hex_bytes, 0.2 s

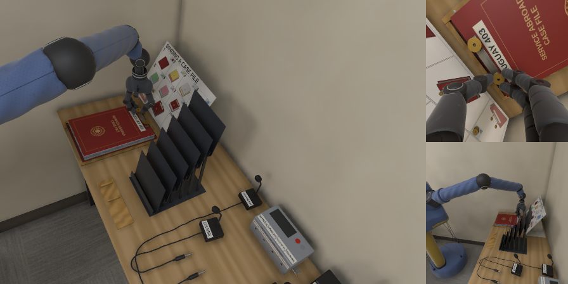R -165 955 1021, -1 100 0, -100 -1 7, 12, tips 0 -18 176, 15 18 178, -15 16 177. Base. Camera 1014, 13 73 67, 98 -18 0

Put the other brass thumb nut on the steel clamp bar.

8058087FF8147FDCFBFEF800800800800800800800800800800800800
